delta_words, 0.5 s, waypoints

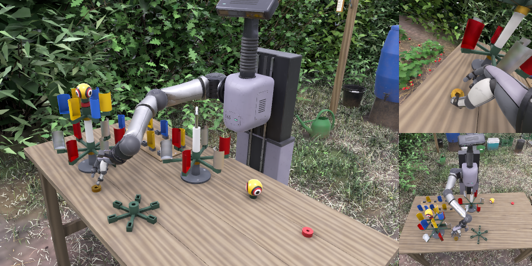R -359 637 1011, -41 87 -28, -57 0 82, 29, tips 13 11 105, 13 68 105, 5 37 62, -8 34 56. Base. Camera 686, 1 41 91, 100 -2 0

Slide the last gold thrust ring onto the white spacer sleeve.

R left 1 down 19 away 1 tipaway 0 open 1t500500500i500500500m500500500r500499499 B500500500
